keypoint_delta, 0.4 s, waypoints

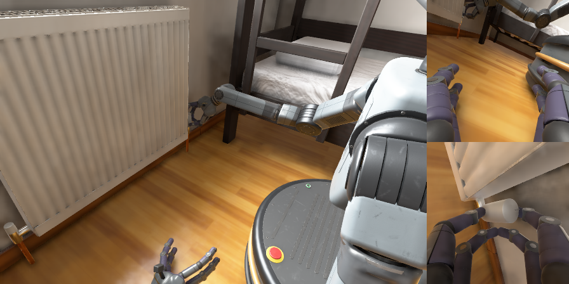R -82 645 1182, -68 71 16, -51 -63 59, 48, tips 22 -32 175, 22 35 177, -22 7 169, -22 -7 169. L -20 770 467, 45 7 89, 84 -37 -39, 151, tips 22 88 176, 22 -88 176, -22 -88 176, -22 88 176. Camera 862, 4 56 83, 100 -7 0

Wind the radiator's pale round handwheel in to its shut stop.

R491501460504487567551504566t500528491i500459484m500487493r500512494 L500500500
